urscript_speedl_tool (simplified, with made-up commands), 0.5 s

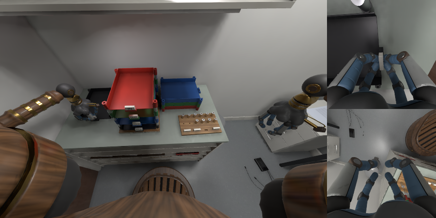R 596 551 277, 9 99 -10, -89 12 43, 38, tips 0 -29 179, 28 0 179, 0 29 179, -29 0 179. L -548 713 445, -1 100 1, 71 1 -70, 13, tips 0 16 177, 16 -4 176, 2 -16 176, -15 3 176. Base. Head 5 54. Camera 764, 0 81 59, 100 0 0

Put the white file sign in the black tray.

right: speedl(in_tool([0.000, 0.000, 0.000, 0.00, 0.00, 0.00]), a=5)
right: rq_move(205)
right: set_thumb([0.000, 0.000, 0.000])
right: set_index([0.000, 0.000, 0.000])
right: set_middle([0.000, 0.000, 0.000])
right: set_ring([0.000, 0.000, 0.000])
left: speedl(in_tool([0.000, 0.000, 0.041, 0.00, 0.00, 0.00]), a=5)
left: rq_move(255)
left: set_thumb([0.000, 0.000, 0.000])
left: set_index([0.000, 0.000, 0.000])
left: set_middle([0.000, 0.000, 0.000])
left: set_ring([0.000, 0.000, 0.000])
set_base([0.000, 0.000, 0.000])
set_head([0.00, 0.00])
